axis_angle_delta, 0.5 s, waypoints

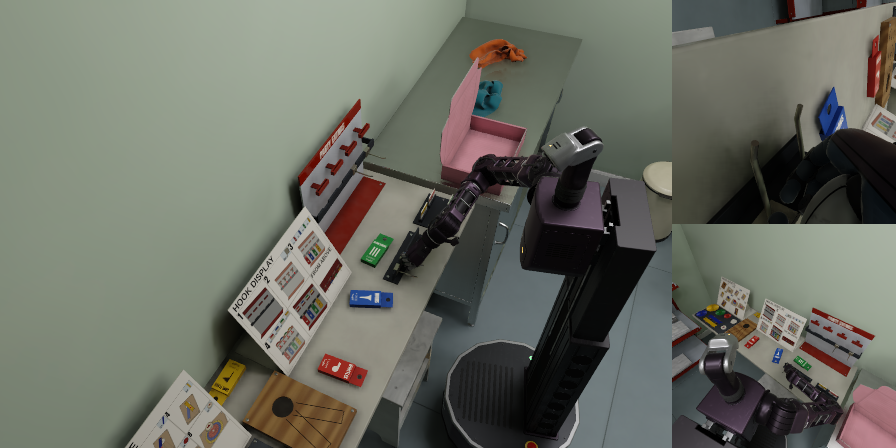R 450 -96 36, 60 -35 -72, 24 94 -26, 2, tips 15 28 91, 15 51 91, 5 36 62, -8 34 55, -18 32 50. Base. Camera 328 1053 1527, 20 -63 -75, -97 -22 -6

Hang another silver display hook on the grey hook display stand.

position: 0.4 -0.3 -1.0; rotation: -0.66 -0.21 -0.72 0.2; thumb: 0.0 0.0 0.0; index: 0.0 0.0 0.0; middle: 0.0 0.0 -0.1; ring: 0.0 0.0 0.0; little: 0.0 0.0 0.0
base: 0.0 0.0 0.0
